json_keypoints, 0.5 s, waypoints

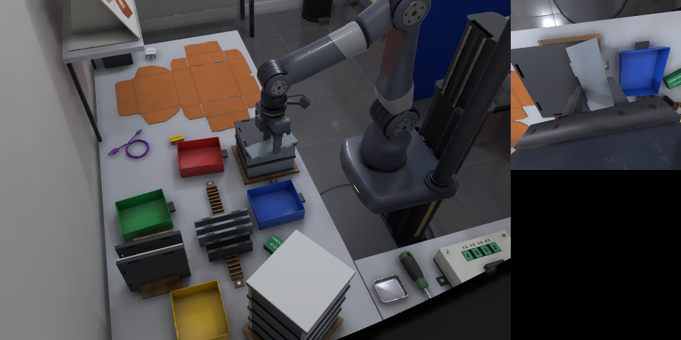R 441 15 137, 0 -1 -100, -23 97 -1, 45. Base. Camera 686 800 969, -16 -64 -76, -97 25 -1
{"arm": {"points": [441.3, 15.8, 256.9, 448.6, -16.4, 137.1, 433.9, 46.7, 136.8]}, "base": [0.0, 0.0, 0.000]}

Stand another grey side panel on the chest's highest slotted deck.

{"arm": {"points": [441.6, 15.7, 254.7, 450.1, -22.9, 134.9, 432.4, 52.8, 134.5]}}
